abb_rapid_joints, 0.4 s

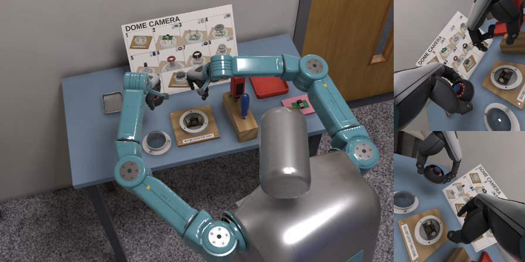R joints 113 15 -86 80 69 -80 59, 622 -26 190, 0 0 -100, 99 13 0, 29, tips 15 17 124, 15 77 126, 6 43 74. L joints 107 23 -75 61 86 -70 -1, 678 117 193, 0 0 -100, -78 62 0, 55, tips 15 -11 124, 24 -82 125, 6 -81 125. Torso joints 225. Base. Camera -343 524 1487, 51 -28 -81, -53 -85 -4
T_ROB_R: MoveAbsJ [113.4,15.4,-85.7,80.1,68.8,-79.5,58.6], vmax, fine, tool0;
T_ROB_R: g_MoveTo 28.6;
T_ROB_R: Set_thumb [15.5,16.7,124.0];
T_ROB_R: Set_index [15.4,77.1,125.6];
T_ROB_R: Set_middle [6.1,43.4,74.3];
T_ROB_L: MoveAbsJ [106.8,23.4,-74.8,61.5,85.9,-70.4,-0.5], vmax, fine, tool0;
T_ROB_L: g_MoveTo 55.3;
T_ROB_L: Set_thumb [15.3,-11.3,124.4];
T_ROB_L: Set_index [23.7,-82.0,125.5];
T_ROB_L: Set_middle [6.0,-81.2,125.4];
Set_torso [225.0];
Set_base [0.0,0.0,0.0];

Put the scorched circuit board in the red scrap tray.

T_ROB_R: MoveAbsJ [111.0,7.6,-90.9,75.9,62.8,-85.0,78.7], vmax, fine, tool0;
T_ROB_R: g_MoveTo 28.8;
T_ROB_R: Set_thumb [15.6,16.4,124.0];
T_ROB_R: Set_index [15.5,77.2,124.8];
T_ROB_R: Set_middle [6.1,43.3,73.6];
T_ROB_L: MoveAbsJ [106.9,23.4,-74.8,61.5,85.9,-70.4,-0.4], vmax, fine, tool0;
T_ROB_L: g_MoveTo 40.6;
T_ROB_L: Set_thumb [16.3,-27.3,122.5];
T_ROB_L: Set_index [23.3,-74.4,124.7];
T_ROB_L: Set_middle [6.0,-72.3,123.3];
Set_base [-0.1,-0.1,0.0];
